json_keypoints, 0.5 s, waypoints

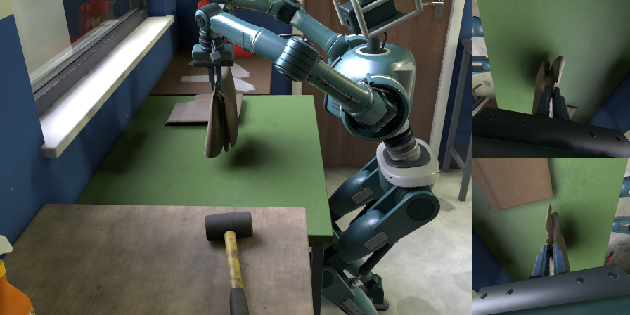R 491 -120 1074, 0 18 -98, -100 -4 -1, 9. L 490 131 1077, 0 -19 -98, 100 0 0, 7. Base. Camera 294 1488 1565, 10 -88 -47, -100 -9 -4
{"right": {"points": [491.6, -141.2, 1191.9, 505.6, -118.9, 1074.0, 477.0, -120.1, 1073.8]}, "left": {"points": [490.4, 154.4, 1195.0, 503.9, 131.5, 1077.2, 476.8, 131.4, 1077.3]}, "base": [0.0, 0.0, 0.000]}

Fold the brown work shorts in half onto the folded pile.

{"right": {"points": [490.8, -141.1, 1208.1, 502.5, -118.8, 1090.1, 478.3, -119.8, 1090.0]}, "left": {"points": [489.7, 154.3, 1211.3, 502.5, 131.6, 1093.5, 476.9, 131.5, 1093.5]}, "base": [0.0, -0.2, 0.000]}
